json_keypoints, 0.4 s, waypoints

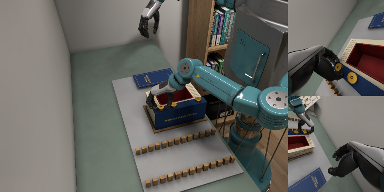R 479 -241 312, 0 0 -100, 91 41 0, 35, tips 15 22 124, 24 72 126, 6 72 125. L 534 54 129, -1 0 -100, -91 42 1, 35, tips 15 -22 124, 24 -71 125, 7 -72 125. Base. Camera 756 698 748, -18 -75 -64, -96 28 -5
{"right": {"points": [478.7, -241.7, 431.9, 453.7, -252.7, 311.8, 503.9, -230.0, 312.0], "thumb": [14.8, 21.8, 124.2], "index": [23.7, 72.2, 125.7], "middle": [6.2, 71.7, 125.5]}, "left": {"points": [534.7, 54.2, 249.2, 508.8, 65.9, 129.4, 558.4, 42.9, 129.0], "thumb": [15.3, -21.7, 124.2], "index": [24.0, -71.1, 124.8], "middle": [6.6, -71.5, 125.1]}, "base": [0.0, 0.0, 0.000]}

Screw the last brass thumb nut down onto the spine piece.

{"right": {"points": [478.6, -242.0, 432.4, 453.7, -252.9, 312.4, 503.8, -230.3, 312.5], "thumb": [14.2, 21.9, 124.1], "index": [24.4, 72.4, 125.7], "middle": [6.2, 71.8, 125.4]}, "left": {"points": [535.3, 54.2, 249.5, 509.3, 43.9, 129.6, 560.0, 63.6, 129.3], "thumb": [15.2, -22.1, 124.1], "index": [24.0, -71.2, 124.8], "middle": [6.6, -71.2, 125.1]}, "base": [-0.3, 0.3, 0.001]}
